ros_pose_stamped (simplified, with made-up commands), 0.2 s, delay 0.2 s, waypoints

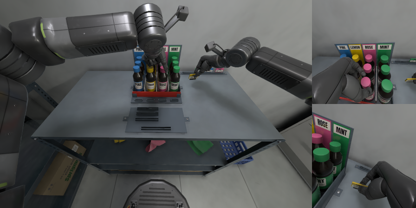R 638 -195 984, 14 34 -93, 99 -1 14, 0, tips 15 37 125, 17 51 125, 6 45 63, -10 43 56, -22 42 50. L 576 -18 1058, 22 -40 -89, -88 -47 0, 21, tips 15 -22 125, 15 -71 126, 6 -45 64, -10 -43 56, -22 -41 51. Base. Head 2 40. Camera 144 1 1289, 67 2 -74, 3 -100 0
right_pose: {position: {x: 0.6379, y: -0.1947, z: 0.9841}, orientation: {x: -0.690, y: -0.700, z: -0.170, w: 0.070}}
right_gripper: {position: 0.0000}
right_thumb: {thumb_x: 0.0150, thumb_y: 0.0370, thumb_z: 0.1248}
right_index: {index_x: 0.0168, index_y: 0.0505, index_z: 0.1252}
right_middle: {middle_x: 0.0062, middle_y: 0.0449, middle_z: 0.0625}
right_ring: {ring_x: -0.0099, ring_y: 0.0428, ring_z: 0.0557}
right_little: {little_x: -0.0220, little_y: 0.0420, little_z: 0.0505}
left_pose: {position: {x: 0.5758, y: -0.0176, z: 1.0577}, orientation: {x: 0.833, y: -0.501, z: 0.201, w: 0.119}}
left_gripper: {position: 0.0208}
left_thumb: {thumb_x: 0.0151, thumb_y: -0.0222, thumb_z: 0.1245}
left_index: {index_x: 0.0152, index_y: -0.0710, index_z: 0.1257}
left_middle: {middle_x: 0.0064, middle_y: -0.0449, middle_z: 0.0641}
left_ring: {ring_x: -0.0098, ring_y: -0.0426, ring_z: 0.0565}
left_little: {little_x: -0.0221, little_y: -0.0410, little_z: 0.0510}
base: {forward: 0.0000, left: 0.0000, turn_left: 0.000}
head: {pan: 0.027, tilt: 0.703}

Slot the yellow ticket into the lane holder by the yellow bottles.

right_pose: {position: {x: 0.5296, y: -0.1834, z: 0.9912}, orientation: {x: -0.683, y: -0.705, z: -0.178, w: 0.069}}
right_thumb: {thumb_x: 0.0185, thumb_y: 0.0519, thumb_z: 0.1197}
right_index: {index_x: 0.0178, index_y: 0.0440, index_z: 0.1219}
right_middle: {middle_x: 0.0062, middle_y: 0.0443, middle_z: 0.0632}
right_ring: {ring_x: -0.0100, ring_y: 0.0431, ring_z: 0.0556}
right_little: {little_x: -0.0216, little_y: 0.0420, little_z: 0.0504}
left_pose: {position: {x: 0.5444, y: 0.0599, z: 1.0819}, orientation: {x: 0.813, y: -0.545, z: 0.170, w: 0.111}}
left_gripper: {position: 0.0227}
left_thumb: {thumb_x: 0.0151, thumb_y: -0.0212, thumb_z: 0.1245}
left_index: {index_x: 0.0152, index_y: -0.0732, index_z: 0.1256}
left_middle: {middle_x: 0.0064, middle_y: -0.0439, middle_z: 0.0737}
left_ring: {ring_x: -0.0098, ring_y: -0.0404, ring_z: 0.0653}
left_little: {little_x: -0.0212, little_y: -0.0394, little_z: 0.0581}
base: {forward: -0.0004, left: 0.0001, turn_left: 0.000}
